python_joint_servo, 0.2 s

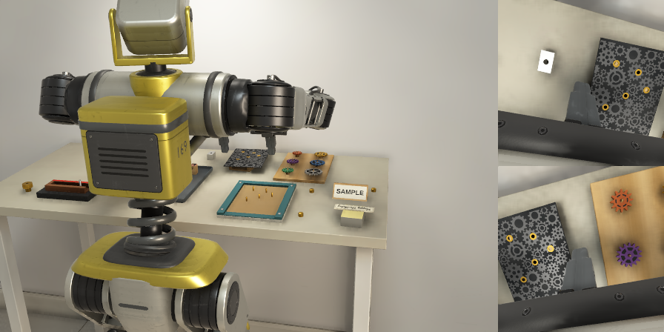R joints 74 12 -76 55 -120 76 41, 625 -89 849, 29 0 -96, 2 -100 0, 0. L joints 66 5 -58 53 42 -84 -140, 621 62 848, 29 1 -96, 2 -100 0, 0. Torso joints 383. Base. Camera -914 -451 1387, 90 26 -35, 26 -96 -3
right.servo_j([1.286, 0.211, -1.328, 0.961, -2.099, 1.330, 0.724])
right.gripper.move(0.000)
left.servo_j([1.154, 0.079, -1.013, 0.919, 0.732, -1.461, -2.439])
left.gripper.move(0.000)
torso.move(0.383)
base.move(0.000, 0.000, 0.000)

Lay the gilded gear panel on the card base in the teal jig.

right.servo_j([1.279, 0.202, -1.331, 0.939, -2.095, 1.310, 0.689])
left.servo_j([1.142, 0.077, -1.017, 0.921, 0.720, -1.458, -2.407])
